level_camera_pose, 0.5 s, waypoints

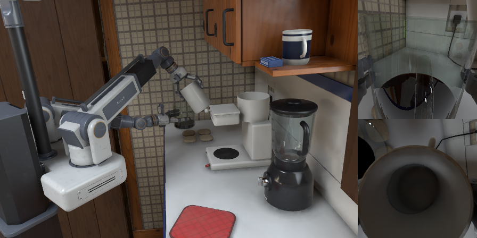R 41 393 1482, 58 80 12, 81 -57 -14, 92, tips 0 -57 146, 12 51 147, -12 53 147. L -21 539 1545, 89 5 45, 45 0 -89, 107, tips 0 63 146, 12 -61 147, -12 -61 147. Camera 686, -2 34 94, 100 7 0
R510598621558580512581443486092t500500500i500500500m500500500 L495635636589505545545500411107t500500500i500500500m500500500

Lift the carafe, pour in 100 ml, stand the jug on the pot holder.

R516602628569572505572432488077t500530499i500476498m500475498 L495635636590505543543500410092t500469501i500525501m500525501
